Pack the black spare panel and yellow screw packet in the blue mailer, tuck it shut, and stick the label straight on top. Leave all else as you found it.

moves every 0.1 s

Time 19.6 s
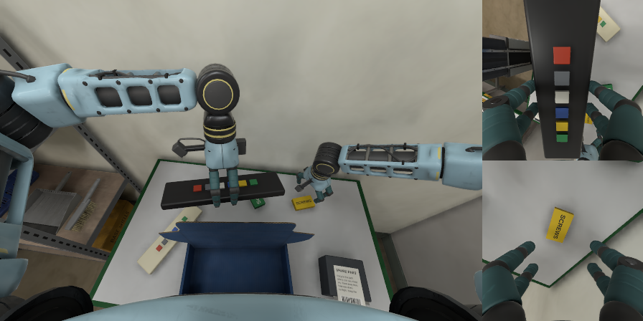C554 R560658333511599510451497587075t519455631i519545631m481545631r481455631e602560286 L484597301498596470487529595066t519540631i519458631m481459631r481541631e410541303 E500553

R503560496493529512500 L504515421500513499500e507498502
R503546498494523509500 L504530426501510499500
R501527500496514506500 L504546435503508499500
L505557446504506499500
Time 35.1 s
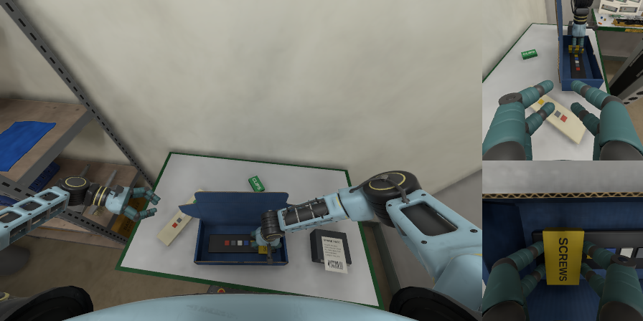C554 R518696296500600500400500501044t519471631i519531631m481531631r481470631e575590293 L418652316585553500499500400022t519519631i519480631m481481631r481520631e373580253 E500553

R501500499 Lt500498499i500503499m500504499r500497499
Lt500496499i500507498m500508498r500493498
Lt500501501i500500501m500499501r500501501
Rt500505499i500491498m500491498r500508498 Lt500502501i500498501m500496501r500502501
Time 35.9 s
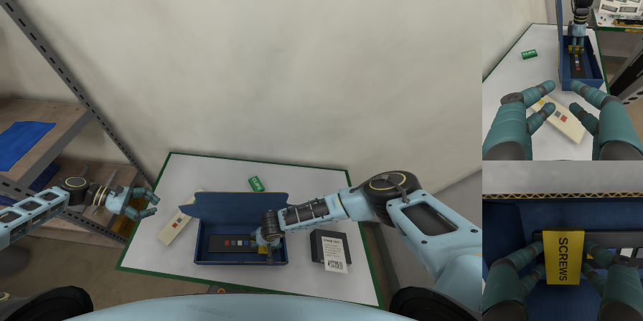C554 R518696296500600500400500501051t519467631i519535631m481534631r481467631e575590293 L418652316585553500499500400019t519518631i519482631m481482631r481518631e373580253 E500553

Rt500490500i500509500m500509500
Rt500494500i500505500m500505500
hold
R501497499t500506500i500494500m500494500r500506500 L503501499
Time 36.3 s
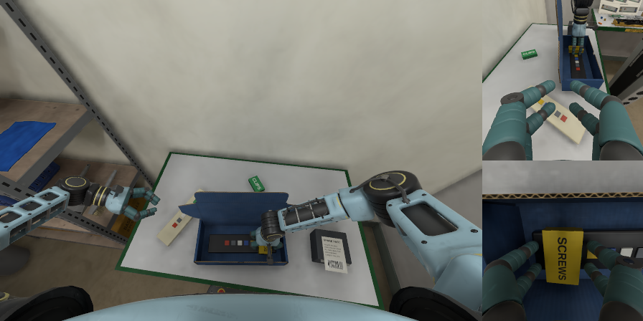C554 R518696296500600500400500501065t519460631i519541631m481540631r481460631e575590293 L418652316585553500499500400019t519518631i519482631m481482631r481518631e373580253 E500553

R501485499t500512500i500488500m500488500r500512500e504489505 L515508500
R499469498499502501500t500512500i500488500m500488500r500512500 L529516501
R492455489493510505500t500512500i500488500m500488500r500512500 L536520501
R484447479486520509500t500512500i500488500m500488500r500512500 L535519501
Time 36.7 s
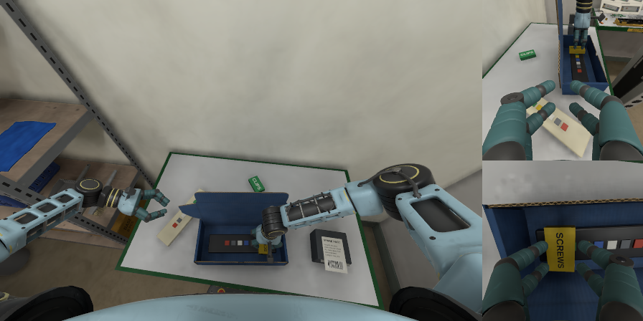C554 R517686294497600497400497507037t519475631i519528631m481527631r481473631e578586294 L427658316585552499499500400019t519518631i519482631m481482631r481518631e375584254 E500553

R479440473480528512500t500501499i500497499m500497499r500503499 L524512500
R478434474476531513500t500505499i500491498m500491498r500509498e529481494 L513506499
R481430478473531512500t500501500i500498500m500498500r500502500e530480492
R485426484470529511500t500506499i500492498m500492498r500508498e530479490
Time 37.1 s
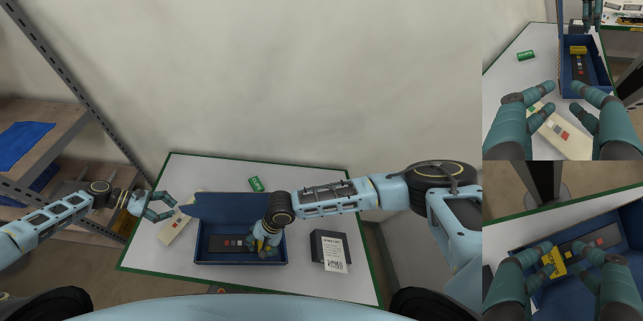C554 R509665286479594475410491542025t519479631i519521631m481520630r481480630e588579293 L431660316585553499499500400019t519518631i519482631m481482631r481518631e377587255 E500553

R491425491467526511500t500503501i500497501m500498501r500502501e530481487
R498424499464523512500t500502499i500496499m500496499r500504499
R505427508462519515500t500500501i500500501m500501501r500499501 L501499499500501501500
R511430518462515520500t500503499i500496499m500496499r500504499
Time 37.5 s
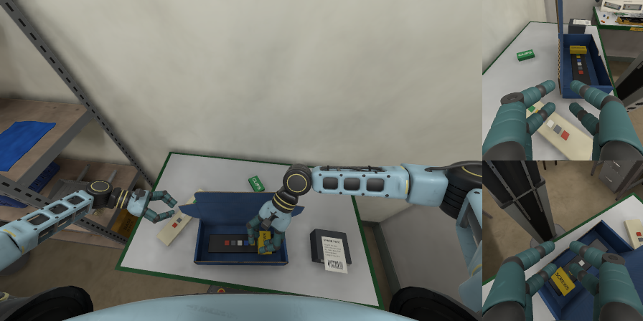C554 R508640285458575449424502565019t519482631i519517630m481517630r481483630e598573288 L431660316585553499499500400019t519518631i519482631m481482631r481518631e377586255 E500553

R517437528465513526500t500498501i500501501m500502501r500498501
R523445536469512531500t500499501m500501501r500499501 L501499499500500500500
R531456543475515535500t500499501r500498501
R538468547480518537500
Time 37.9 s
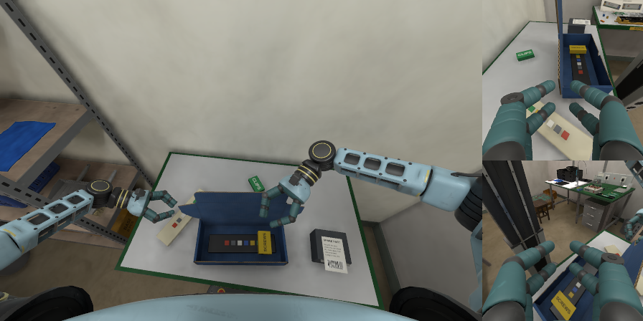C554 R515622297430536438434502575020t519482631i519518631m481518631r481482631e604575281 L431660316585553499499500400019t519518631i519482631m481482631r481518631e377586255 E500553

R547484548486523536500e508523475
R555500545490527532500e505531471
R559519538494531524500e504534465
R560535529497532514500e502534462
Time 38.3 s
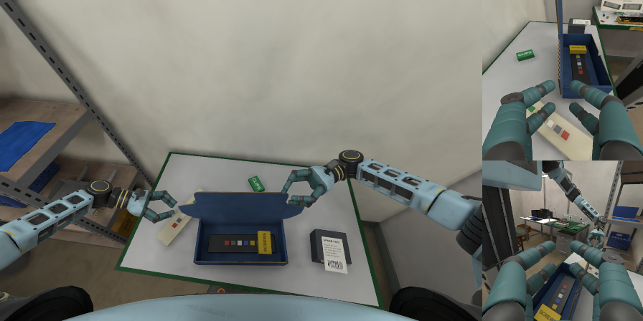C554 R532621312408503461461492592020t519482631i519518631m481518631r481482631e606583271 L431660316585553499499500400019t519518631i519482631m481482631r481518631e376586254 E500553

R556549517498530502500e502529461
R551558508498527491500e502523462
R545563500497523480500e504515464
R539565496496519471500e508504469
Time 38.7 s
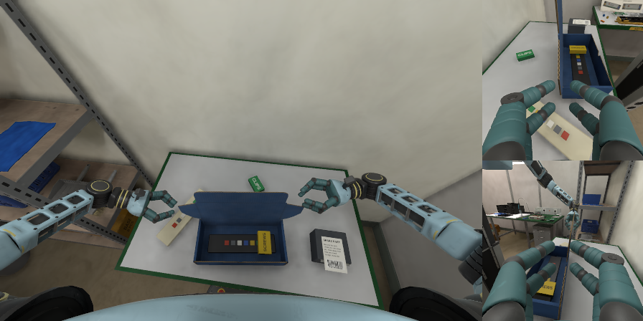C554 R548640316401512489489497599020t519482631i519518631m481518631r481482631e607592259 L431660316585553499499500400019t519518631i519482631m481482631r481518631e376586255 E500553

R534560494497514467500e512493477
R529551494499510466500
R522538496501507472500
R516525498501504478500
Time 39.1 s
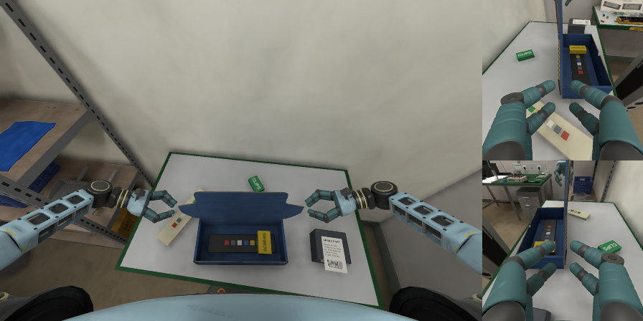C553 R557657315411546500500500600020t519482631i519518631m481518631r481482631e610589253 L431660317585553499499500400019t519518631i519482631m481482631r481518631e376586255 E500553

R509514498501502487500
hold
hold
hold
hold
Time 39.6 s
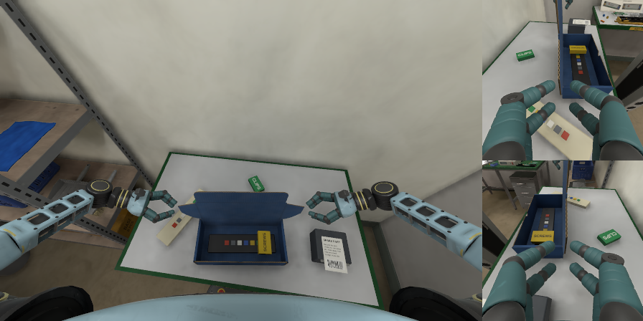C554 R559660315415553501501500600020t519482631i519518631m481518631r481482631e612587252 L431660317585553499499500400019t519518631i519482631m481482631r481518631e376586255 E500553

hold
hold
L499500499
R499499499
hold
L500500499
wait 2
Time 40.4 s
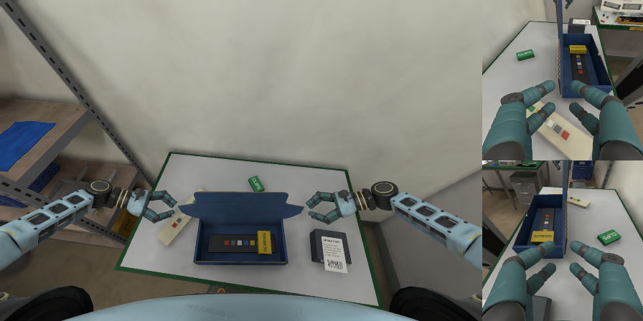C554 R558660315415553501501500600020t519482631i519518631m481518631r481482631e612587252 L431660317585553499499500400019t519518631i519482631m481482631r481518631e377587255 E500553

R491505505t500506500i500495500m500495500r500505500 L508505505t500496500i500505500m500505500r500495500
R483510510 L517510510
R474516510t500506500i500495500m500495500r500505500 L525516510t500496500i500505500m500505500r500495500
R472517507t500506500i500495500m500495500r500505500 L528517506t500496500i500505500m500505500r500495500
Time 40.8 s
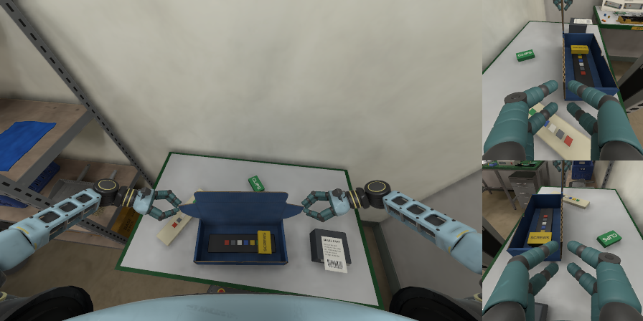C553 R554663318415553501501500600010t519488631i519513631m481514631r481487631e609590255 L435663319585553499499500400011t519514631i519487631m481486631r481513631e379590258 E500553

R478513502t500506500i500495500m500495500r500505500 L521513501t500496500i500505500m500505500r500495500
R487507499t500500499i500495500m500495500r500505500 Lt500496500i500505500m500505500r500495500
Ri500495500m500495500r500505500 L504502498t500496500i500505500m500505500r500501500
R499501498500501499500t500500499i500499500r500501500 L502500498500499500500t500496500i500502500m500505500
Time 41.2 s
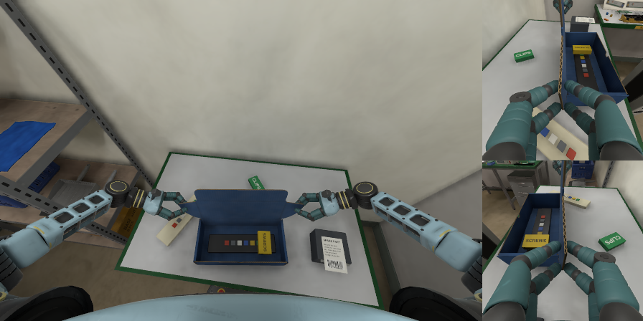C553 R549666318415553501501500600003t519490631i519509631m481508631r481491631e607593256 L440666319585553499499500400001t519509631i519491631m481492631r481510631e382593258 E500553

R499500497500504499500t500511497i500487494m500488494r500512494 L501500497500496500500i500499500m500504500
R499500494500509500500t500519491i500476485m500476485r500524485 L501500494500491500500t500493496i500512494m500511494r500486494
R498500488500519500500t500522488i500468478m500469478r500532478 L502500488500481500500t500485491i500525485m500523485r500474486
R497499482500528500500 L503499482500471500500t500479487i500533478m500530478r500467479
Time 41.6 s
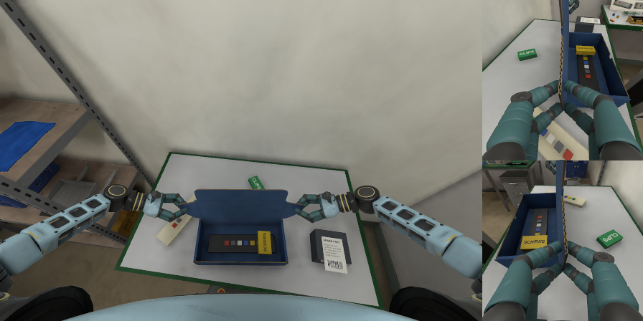C554 R548666317416553509510500599000t519494630i519507631m481506631r481493630e609592251 L440666318585553507508500400000t519507630i519493630m481495630r481508630e380591254 E500553

R495499478500535500500 L505499478501465500500t500480488i500531478r500469480
R491500477500538500500r500529480 L508499477501462499500t500481489r500470481
R488501478500539501500e501496450 L512500478500462499500e497496450
R486501479500539501500e490509442 L514500480499461499500r500471481e508508443
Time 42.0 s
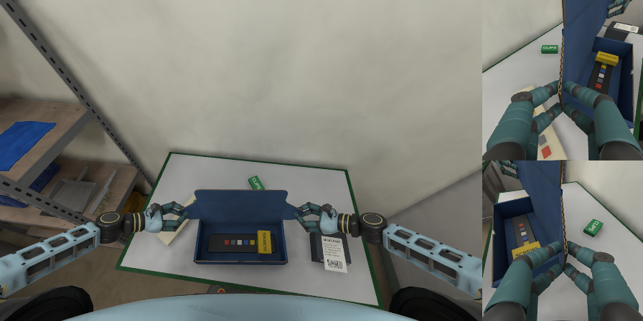C553 R547666312426553541549500587000t518494630i519507631m481506631r481494630e614586238 L442666313575553540547501412000t519506629i519494630m481495630r481507630e374586241 E500553

R484501481500539501500e479519438 L516501481500461499500e520518437
R483501484500539500500e470524438 L517500484501461499500e530525436
R482501487500540500500e459529441 L518500486501461500500e542530437
R480501489500540500500e446532442 L519500489501460500500e556533437
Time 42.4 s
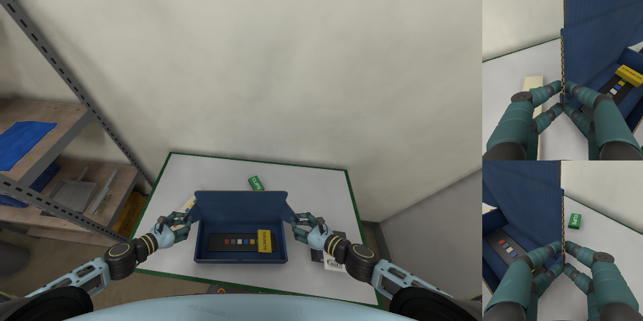C553 R542666307451553569581500558000t519494630i519507631m481506630r481494630e606592219 L446666308551553568580500440000t519506629i519494630m481495630r481507630e381592222 E500553

R479501491500540501500e432534443 L520500492500460500500e572535438
R478501493501539501500 L521500493500461500500e589533441
R478502495502539501500 L522501494502461499500e608526445
R479504495504538501500e397520462 L521503494505463499500e615516456
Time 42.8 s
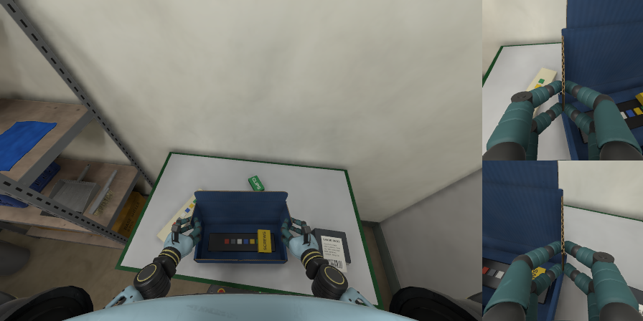C553 R536666304485553584598500518000t519494630i519507630m481506630r481494630e581603201 L452666305517553583598500480000t519507630i519494630m481495630r481507630e407603202 E500553

R484509493510530502500m500470479r500528481e425513481 L516508492511470498500e586509475
R488514490517521502500e464511501 L512513489517480498500
R492518488523512502500 L510517487523488498500i500529480
R495522488528505501500 L506521487528496498500
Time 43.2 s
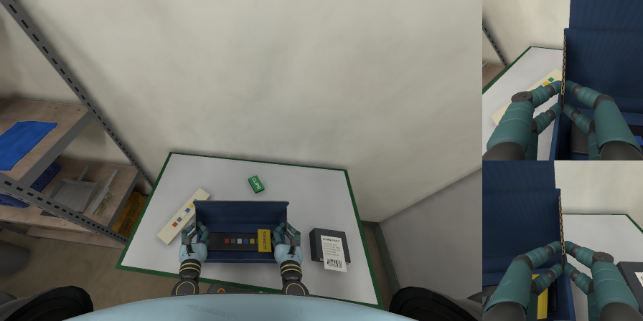C553 R533669301510539592599500489000t519493630i519506630m481507630r481494630e564607199 L456669302492539592600500509000t519507630i519495630m481495630r481507630e426606199 E500553

R498525488531499500500 L502524487531502499500
R502524490528494499500 L499523490529507501500
R503520494522491498500 L498519493523508502500
R503512498513493498500t500521487i500470479r500528482 L498512497513507502500
